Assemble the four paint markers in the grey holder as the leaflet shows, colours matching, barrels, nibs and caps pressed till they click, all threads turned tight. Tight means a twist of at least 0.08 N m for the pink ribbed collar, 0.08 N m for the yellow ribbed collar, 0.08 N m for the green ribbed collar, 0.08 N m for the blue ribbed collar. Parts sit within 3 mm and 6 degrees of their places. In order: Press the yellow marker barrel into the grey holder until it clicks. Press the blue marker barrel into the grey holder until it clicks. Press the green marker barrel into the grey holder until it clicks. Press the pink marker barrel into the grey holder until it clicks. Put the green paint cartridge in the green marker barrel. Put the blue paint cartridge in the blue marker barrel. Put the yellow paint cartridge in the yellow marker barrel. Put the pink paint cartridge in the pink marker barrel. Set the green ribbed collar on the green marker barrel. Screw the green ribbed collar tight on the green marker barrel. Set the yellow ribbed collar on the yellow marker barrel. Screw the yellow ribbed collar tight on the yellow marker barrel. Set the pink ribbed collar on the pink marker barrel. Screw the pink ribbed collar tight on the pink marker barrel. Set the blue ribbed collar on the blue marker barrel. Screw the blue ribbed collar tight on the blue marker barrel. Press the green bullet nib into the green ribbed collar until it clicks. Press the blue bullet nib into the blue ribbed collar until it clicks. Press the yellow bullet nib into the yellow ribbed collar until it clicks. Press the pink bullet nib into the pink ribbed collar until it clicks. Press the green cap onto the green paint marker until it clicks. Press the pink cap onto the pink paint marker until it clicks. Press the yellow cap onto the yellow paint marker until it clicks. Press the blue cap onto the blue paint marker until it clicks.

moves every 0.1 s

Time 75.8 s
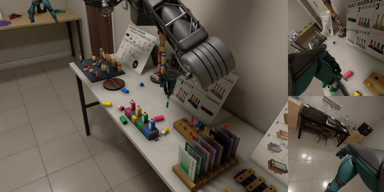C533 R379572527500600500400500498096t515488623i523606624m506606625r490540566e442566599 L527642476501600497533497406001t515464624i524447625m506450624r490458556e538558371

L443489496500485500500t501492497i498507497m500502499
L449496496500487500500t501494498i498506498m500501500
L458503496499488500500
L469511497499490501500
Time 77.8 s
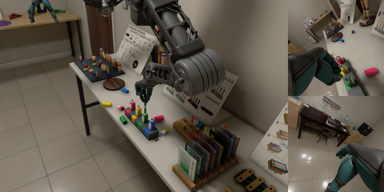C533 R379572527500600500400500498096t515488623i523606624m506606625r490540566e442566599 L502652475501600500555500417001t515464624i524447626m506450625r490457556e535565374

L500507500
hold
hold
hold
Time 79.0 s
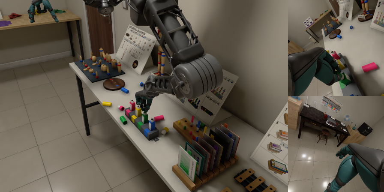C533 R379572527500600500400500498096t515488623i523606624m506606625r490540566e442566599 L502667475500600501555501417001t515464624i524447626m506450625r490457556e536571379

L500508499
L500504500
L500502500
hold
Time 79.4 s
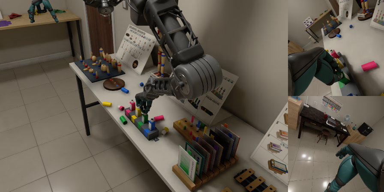C533 R379572527500600500400500498096t515488623i523606624m506606625r490540566e442566599 L502669475500600501555501417001t515464624i524447626m506450625r490457556e536571380

L500500500
hold
Lt501495499i499505498
Lt500498500i500502500m500501500
Lt500501500i500499500m500499500
Lt500503500i500497500m500496500
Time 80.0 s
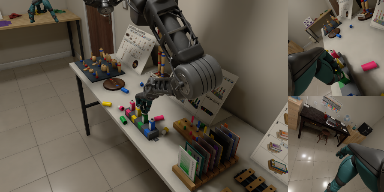C533 R379572527500600500400500498096t515488623i523606624m506606625r490540566e442566599 L502668475500600501555501417002t515465624i525446626m506449625r490457556e536572380

L500499500t500505500i500495500m500494500
L500494500t500516500i499484499m500481500r500502504
L501487499t500513500i499483499m500481500r500501505
L502479499500502500500t500507500i499488499m500486500r500501505
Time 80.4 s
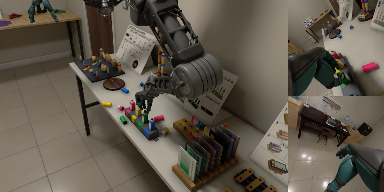C533 R379572527500600500400500498096t515488623i523606624m506606625r490540566e442566599 L502666475500600501555501417030t515478624i524432625m506433625r490459559e536570379

L505474499500505500500m500495500r500501506
L514474497500509500500
L526476494499513500500r500501504
L538481491499518500500
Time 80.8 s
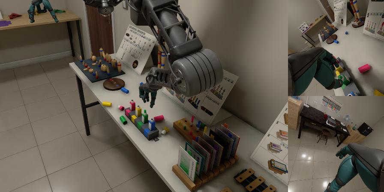C533 R379572527500600500400500498096t515488623i523606624m506606625r490540566e442566599 L509654473500600500544500410035t515479624i523428625m506428625r490460565e533564372

L546487490499521500500
L552494488499522500500
L555498488500523499500
L556502487500523499500
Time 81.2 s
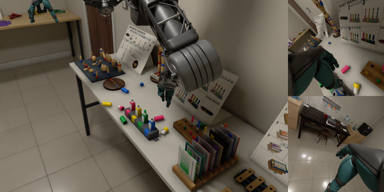C533 R379572527500600500400500498096t515488623i523606624m506606625r490540566e442566599 L531651468500600499512499401035t515479624i523428625m506428625r490460566e529557366

L555506487499523500500
L555510488499523500500e496506501
L553514488499522500500
L546517489499520500500
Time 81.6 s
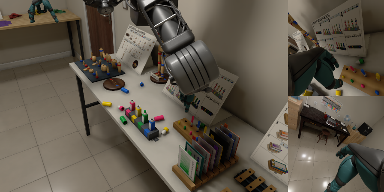C533 R379572527500600500400500498096t515488623i523606624m506606625r490540566e442566599 L554655462498600498478498402035t515479624i523428625m506428625r490460566e528558366

L539519492499518499500
L527521494499515499500
L517521496500511500500
L509518498500506500500
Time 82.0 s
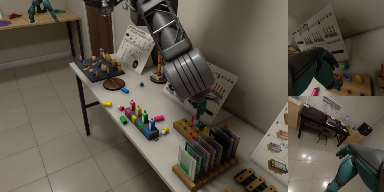C533 R379572527500600500400500498096t515488623i523606624m506606625r490540566e442566599 L567664459497600498456497410035t515479624i523428625m506428625r490460566e528565370

L504514499500502499500
L500508500
hold
L500500500
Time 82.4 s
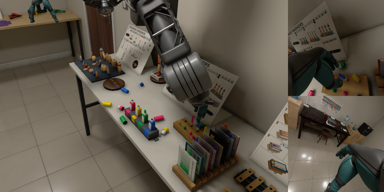C533 R379572527500600500400500498096t515488623i523606624m506606625r490540566e442566599 L568668459498600498455497411035t515479624i523428625m506428625r490460566e528567372

hold
Lt500495500i500503500m500505500
L500503500
L500507500i500503500m500505500
L500511500t500496500i500503500m500505500
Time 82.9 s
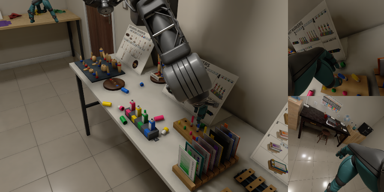C533 R379572527500600500400500498096t515488623i523606624m506606625r490540566e442566599 L568669459498600498455497411027t515474624i523431625m506433625r490460566e528568372

L499512500t500496500i500503500m500505500
L499511500t500496500i500503500m500505500
L500509500500501499500t500496500i500503500m500505500
Lt500496500i500503500m500505500
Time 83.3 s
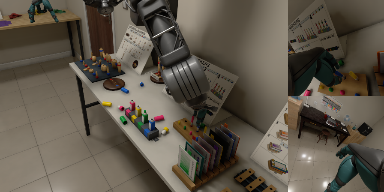C533 R379572527500600500400500498096t515488623i523606624m506606625r490540566e442566599 L568674459498600498454498411018t515469624i523434625m506439625r490460566e527571374

L499501500t500496500i500503500m500505500
Lt500496500i500503500m500505500
L500500500t500496500i500503500m500505500
Lt500496500i500503500m500505500
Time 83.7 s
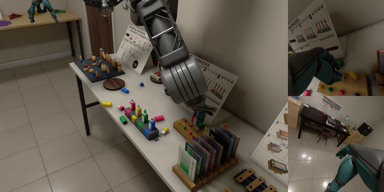C533 R379572527500600500400500498096t515488623i523606624m506606625r490540566e442566599 L568674459499600498454498411008t515465624i523438625m506445625r490460566e527571374

Lt500496500i500498500m500504500
Lt499496500m500503500
Lt499496500
Lt500495500
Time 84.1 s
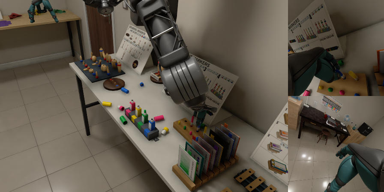C533 R379572527500600500400500498096t515488623i523606624m506606625r490540566e442566599 L568674459499600498454498411002t515460625i523436625m506449626r490460566e527571374

L500499500t501496499i500502500m500502499
L500494500t501493497i500504500m500505498r500500497
L500488500t500496498i500503500m500503499
L500482500m500503499r500500497
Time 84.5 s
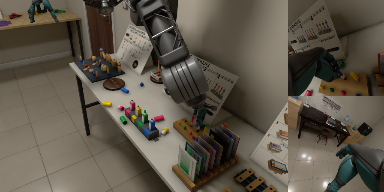C533 R379572527500600500400500498096t515488623i523606624m506606625r490540566e442566599 L568672459499600498454498411000t515459624i524438625m506451625r490460564e527570373

L500478499t500495499i500503499r500500497
L500476500500499500500
L499475500500498500500r500499498
L492474500500494501500t500494498i499503499m499504498r500499498
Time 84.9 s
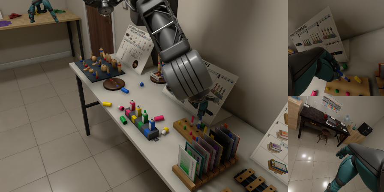C533 R379572527500600500400500497096t515488623i523606624m506606625r490540566e442566599 L568661459499600498455498411000t515459625i524438625m507451625r490460561e527564369

L484473500500489501500
L474473500500484500500r500499498
L464474501500480500500t501493497i499504499
L456476501500478500500t501492497m500504498r500499498
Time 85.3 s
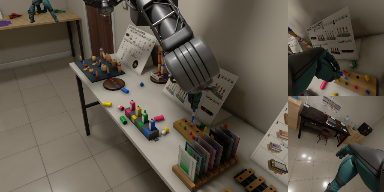C533 R379572527500600500400500498096t515488623i523606624m506606625r490540566e442566599 L557649459499600498477498403000t515459624i524438625m506451625r490458558e527554363

L452479501500476500500t501491497i499505499m500505498
L449483501500475500500t501490497r500499498
L449486502500475501500t501489496i499506498m499505497
L449490502500475501500
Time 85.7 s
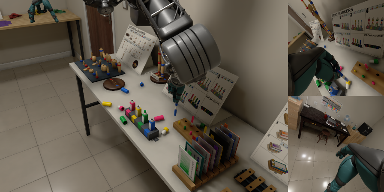C533 R379572527500600500400500498096t515488623i523606624m506606625r490540566e442566599 L535641460501600498513498401000t515458624i523439625m506452625r490457556e525547360

L451495502500476500500
L455501501500478500500e499505502
L462505501500480501500e502508504
L473511501500484501500m500505498
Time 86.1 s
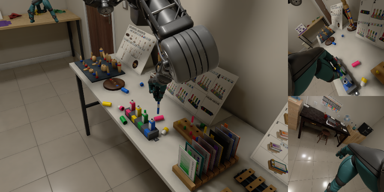C533 R379572527500600500400500498096t515488623i523606624m506606625r490540566e442566599 L516641460502600498546498411000t515458624i523439625m505452625r490457556e524548360

L483516501500488500500
L491516501500493500500
L497512500500497500500
L500507500
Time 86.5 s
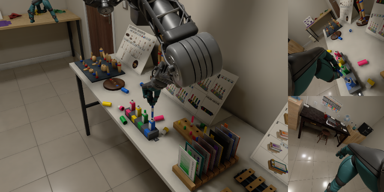C533 R379572527500600500400500498096t515488623i523606624m506606625r490540566e442566599 L511647461503600499556498417000t515458624i523439625m505452625r490457556e528552363

hold
hold
hold
L500500499501500500500
L500501498502500500500
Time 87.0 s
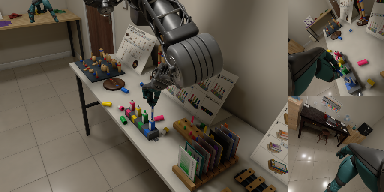C533 R379572527500600500400500498096t515488623i523606624m506606625r490540566e442566599 L511648461503600499556498417000t515458624i523439625m505452625r490457556e528552363

L500502498503500500500
L500502498504500500500
L500502497503500500500
L499502497502500500500
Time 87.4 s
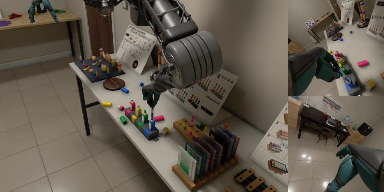C533 R379572527500600500400500498096t515488623i523606624m506606625r490540566e442566599 L511649460503600504556502417000t515458624i523439625m505452625r490457556e527551362

L500504499502500500500
L500506500
L500507501
L500508500
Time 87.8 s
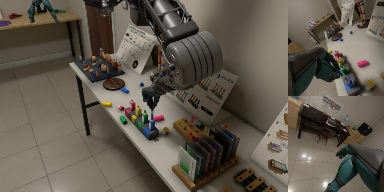C533 R379572527500600500400500498096t515488623i523606624m506606625r490540566e442566599 L511651460503600506556503417000t515458624i523439625m505452625r490457556e528551363

L500508500
L499506500
hold
L500501500
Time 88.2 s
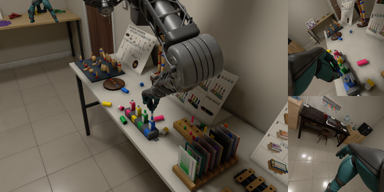C533 R379572527500600500400500498096t515488623i523606624m506606625r490540566e442566599 L511654460503600506556503417000t515458624i523439625m505452625r490457556e528553363

hold
hold
L500504499
L501509499501500500500
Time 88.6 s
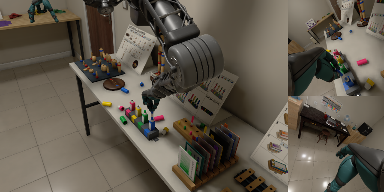C533 R379572527500600500400500498096t515488623i523606624m506606625r490540566e442566599 L511655460503600506556504417000t515458624i523439625m505452625r490457556e529553364

L501515500
L500518500
L500520500
L500520500
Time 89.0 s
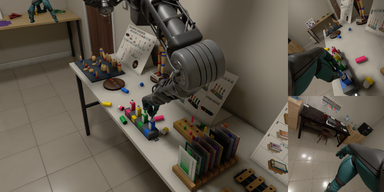C533 R379572527500600500400500498096t515488623i523606624m506606625r490540566e442566599 L511663460503600507556504417000t515458624i523439625m505452625r490457556e531557367

L500517500
L500512500
L500508500
L500505500
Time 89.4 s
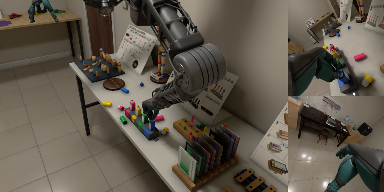C533 R379572527500600500400500498096t515488623i523606624m506606625r490540566e442566599 L511668460503600507556504417000t515458624i523439625m505452625r490457556e533560370

hold
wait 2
Lt501495498i500503499m500503498
Lt500499500i500501500m500501500
Lt500502500i500498500m500498500
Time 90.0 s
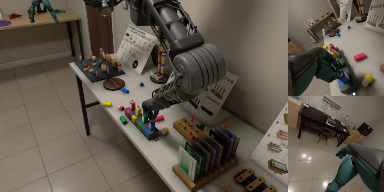C533 R379572527500600500400500498096t515488623i523606624m506606625r490540566e442566599 L511668460503600507556504417000t515459624i524438625m506452625r490457556e533560370

L500499500t500504500i500495500m500495500
L500494500t500511500i500489500m500482502r500501502
L500487500t500517500i500484500m500479500r500501505
L501479500500502500500i500491500m500483500r500501505
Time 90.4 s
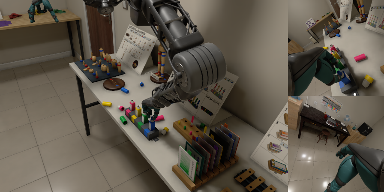C533 R379572527500600500400500498096t515488623i523606624m506606625r490540566e442566599 L511665460503600507556504417022t515469624i524427625m506437626r490458558e532559369

L505475499499505500500i500499500r500501506
L514474498499509500500i500505500m501497500r500501505
L523476497499513500500r500501504
L535481495499518500500t500501500r500501502
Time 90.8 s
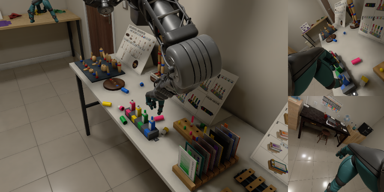C533 R379572527500600500400500498096t515488623i523606624m506606625r490540566e442566599 L517654459503600505545503411034t515478624i524428625m506428626r490459565e527552362

L544487493499521501500
L551492492498523501500
L554497492498524500500
L554503491498523500500
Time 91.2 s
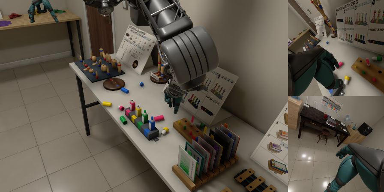C533 R379572527500600500400500498096t515488623i523606624m506606625r490540566e442566599 L538651455503600501512501401035t515478624i524428625m507428626r490460566e524548360

L554507491498523501500
L553510492499523501500
L550514492499523500500
L544517492499521500500
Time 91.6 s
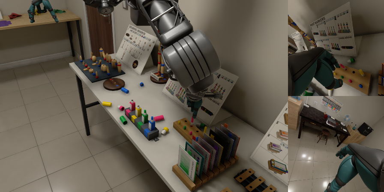C533 R379572527500600500400500498096t515488623i523606624m506606625r490540566e442566599 L561655451501600498478499403035t515478624i524428625m507428626r490460566e526552362

L537519494499518500500e500521510
L527521496499514500500e498522510
L516522497499511501500
L508518498500506500500
